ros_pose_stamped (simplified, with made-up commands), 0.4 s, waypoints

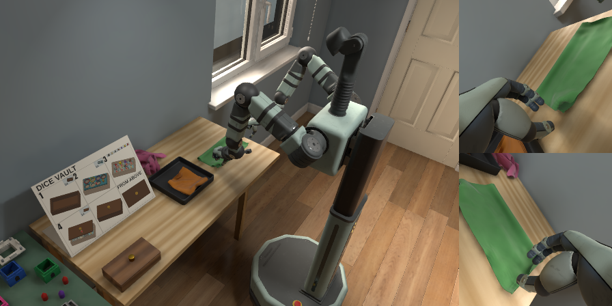R 497 -115 81, 12 9 -99, 94 30 14, 27, tips 13 20 104, 20 59 105, 5 59 105, -8 34 55. L 484 138 73, 16 -12 -98, -94 27 -18, 26, tips 13 -20 105, 20 -59 105, 5 -59 105, -8 -34 55. Base. Camera -263 1276 1194, 41 -67 -62, -82 -57 8
right_pose: {position: {x: 0.4971, y: -0.1155, z: 0.0812}, orientation: {x: 0.588, y: 0.806, z: 0.072, w: 0.020}}
right_gripper: {position: 0.0266}
right_thumb: {thumb_x: 0.0129, thumb_y: 0.0197, thumb_z: 0.1042}
right_index: {index_x: 0.0196, index_y: 0.0590, index_z: 0.1054}
right_middle: {middle_x: 0.0050, middle_y: 0.0588, middle_z: 0.1054}
right_ring: {ring_x: -0.0084, ring_y: 0.0336, ring_z: 0.0551}
left_pose: {position: {x: 0.4836, y: 0.1376, z: 0.0734}, orientation: {x: -0.596, y: 0.797, z: -0.093, w: 0.028}}
left_gripper: {position: 0.0262}
left_thumb: {thumb_x: 0.0127, thumb_y: -0.0201, thumb_z: 0.1046}
left_index: {index_x: 0.0198, index_y: -0.0587, index_z: 0.1054}
left_middle: {middle_x: 0.0054, middle_y: -0.0590, middle_z: 0.1055}
left_ring: {ring_x: -0.0083, ring_y: -0.0340, ring_z: 0.0554}
base: {forward: 0.0000, left: 0.0000, turn_left: 0.000}

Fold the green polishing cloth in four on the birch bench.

right_pose: {position: {x: 0.4988, y: -0.1089, z: 0.0838}, orientation: {x: 0.572, y: 0.817, z: 0.069, w: 0.018}}
right_gripper: {position: 0.0380}
right_thumb: {thumb_x: 0.0128, thumb_y: 0.0131, thumb_z: 0.1042}
right_index: {index_x: 0.0196, index_y: 0.0657, index_z: 0.1054}
right_middle: {middle_x: 0.0050, middle_y: 0.0660, middle_z: 0.1054}
right_ring: {ring_x: -0.0083, ring_y: 0.0332, ring_z: 0.0549}
left_pose: {position: {x: 0.4839, y: 0.1423, z: 0.0780}, orientation: {x: -0.584, y: 0.807, z: -0.089, w: 0.027}}
left_gripper: {position: 0.0358}
left_thumb: {thumb_x: 0.0127, thumb_y: -0.0141, thumb_z: 0.1046}
left_index: {index_x: 0.0198, index_y: -0.0643, index_z: 0.1054}
left_middle: {middle_x: 0.0054, middle_y: -0.0645, middle_z: 0.1055}
left_ring: {ring_x: -0.0083, ring_y: -0.0341, ring_z: 0.0549}
